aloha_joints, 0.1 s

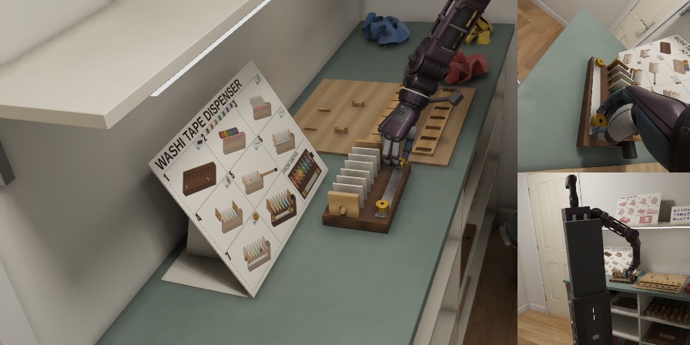R joints -48 46 1 70 -23 21 56, 121 -448 47, 1 -6 -100, 98 22 0, 19, tips 12 24 104, 20 55 105, 5 56 105, -9 35 47, -18 35 43. Torso joints 928. Base. Camera 847 486 785, -33 -78 -53, -87 47 -14
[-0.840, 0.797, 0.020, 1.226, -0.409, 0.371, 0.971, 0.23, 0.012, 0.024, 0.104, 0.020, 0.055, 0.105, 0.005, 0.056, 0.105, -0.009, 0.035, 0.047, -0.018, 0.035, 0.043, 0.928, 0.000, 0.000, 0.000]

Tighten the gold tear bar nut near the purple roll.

[-0.835, 0.805, 0.012, 1.218, -0.416, 0.392, 0.961, 0.05, 0.013, 0.028, 0.103, 0.020, 0.054, 0.105, 0.005, 0.054, 0.105, -0.009, 0.035, 0.047, -0.018, 0.035, 0.043, 0.928, 0.000, 0.000, 0.000]
